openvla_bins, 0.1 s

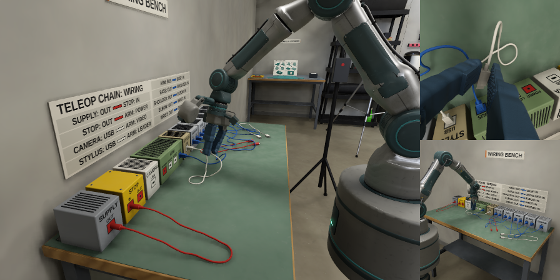R -8 42 876, -22 97 14, -70 -6 -71, 14. Base. Camera 1239, 0 -94 -34

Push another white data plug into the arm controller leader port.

116 133 121 128 101 118 0 128 128 128
